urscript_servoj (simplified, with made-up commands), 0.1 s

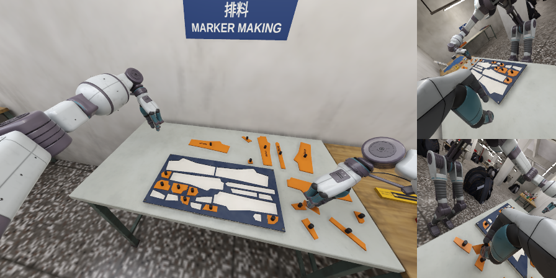R joints 89 71 -73 108 120 -75 -83, 550 -310 92, -2 7 -100, -36 93 7, 1, tips 21 42 153, 24 72 155, 9 55 81. L joints 103 46 -67 53 115 -107 -103, 785 424 174, -4 -6 -100, 43 90 -7, 13, tips 21 -35 154, 23 -81 155, 9 -54 92. Torso joints 438. Base. Camera 220 17 604, 76 15 -63, 20 -98 0
right: servoj([1.5604, 1.2430, -1.2778, 1.8811, 2.0935, -1.3175, -1.4566])
right: rq_move(253)
right: set_thumb([0.021, 0.042, 0.153])
right: set_index([0.024, 0.072, 0.155])
right: set_middle([0.009, 0.055, 0.081])
left: servoj([1.7986, 0.8060, -1.1733, 0.9293, 2.0008, -1.8647, -1.7995])
left: rq_move(228)
left: set_thumb([0.021, -0.035, 0.154])
left: set_index([0.023, -0.081, 0.155])
left: set_middle([0.009, -0.054, 0.092])
set_torso([0.438])
set_base([0.000, 0.000, 0.0000])

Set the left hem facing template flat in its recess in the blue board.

right: servoj([1.6137, 1.0920, -1.3090, 1.8497, 2.0628, -1.4133, -1.4937])
right: rq_move(255)
right: set_thumb([0.022, 0.048, 0.152])
right: set_index([0.025, 0.066, 0.153])
right: set_middle([0.009, 0.054, 0.082])
left: servoj([1.7985, 0.8066, -1.1726, 0.9288, 2.0018, -1.8650, -1.8004])
left: set_middle([0.008, -0.054, 0.092])
set_base([0.000, 0.000, 0.0002])
